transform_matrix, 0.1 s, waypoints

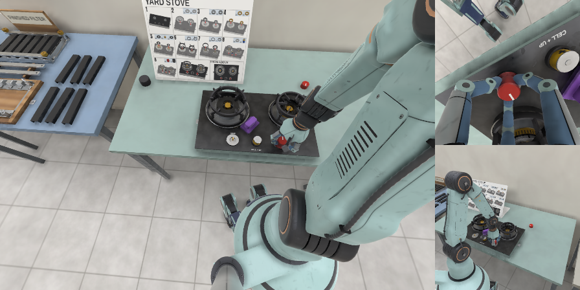R 222 -143 67, 3 3 -100, 98 17 4, 27, tips 0 -19 143, 20 8 144, -20 14 144. Base. Head -17 66. Camera 31 193 664, 39 -12 -91, -29 -96 0
matrix: -0.173 0.984 0.033 0.222 0.985 0.172 0.033 -0.143 0.027 0.038 -0.999 0.067; gripper: 0.027; thumb: 0.000 -0.019 0.143; index: 0.020 0.008 0.144; middle: -0.020 0.014 0.144
base: 0.000 0.000 0.000
head: -0.299 1.148

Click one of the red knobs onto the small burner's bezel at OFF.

matrix: -0.176 0.984 0.027 0.224 0.984 0.175 0.032 -0.143 0.027 0.032 -0.999 0.069; gripper: 0.030; thumb: 0.000 0.016 0.119; index: -0.024 -0.014 0.103; middle: 0.023 -0.013 0.105
head: -0.301 1.146
